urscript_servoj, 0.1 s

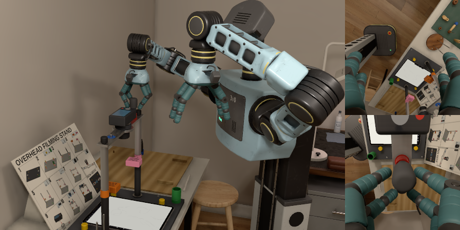R joints 112 71 -84 123 -71 107 -93, 368 -265 402, 4 -1 -100, 85 -53 4, 31, tips 19 -23 129, 19 24 131, -19 14 129, -19 -15 128. L joints 153 61 -108 116 -45 110 59, 312 235 513, 0 0 -100, 100 0 0, 112, tips 19 66 131, 19 -66 131, -19 -66 131, -19 66 131. Torso joints 745. Base. Camera 683 1182 820, -29 -91 -29, -96 29 4
servoj([1.9540, 1.2422, -1.4630, 2.1553, -1.2349, 1.8670, -1.6144]) # right
rq_move(185) # right
set_thumb([0.019, -0.023, 0.129]) # right
set_index([0.019, 0.024, 0.131]) # right
set_middle([-0.019, 0.014, 0.129]) # right
set_ring([-0.019, -0.015, 0.128]) # right
servoj([2.6752, 1.0657, -1.8854, 2.0320, -0.7939, 1.9249, 1.0264]) # left
rq_move(0) # left
set_thumb([0.019, 0.066, 0.131]) # left
set_index([0.019, -0.066, 0.131]) # left
set_middle([-0.019, -0.066, 0.131]) # left
set_ring([-0.019, 0.066, 0.131]) # left
set_torso([0.745])
set_base([0.000, 0.000, 0.0000])

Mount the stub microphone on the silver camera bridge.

servoj([2.0033, 1.1990, -1.4141, 2.0800, -1.1756, 1.9468, -1.6147]) # right
rq_move(135) # right
set_thumb([0.019, -0.033, 0.131]) # right
set_index([0.019, 0.033, 0.131]) # right
set_middle([-0.019, 0.027, 0.131]) # right
set_ring([-0.019, -0.028, 0.131]) # right
set_base([0.000, 0.000, -0.0001])
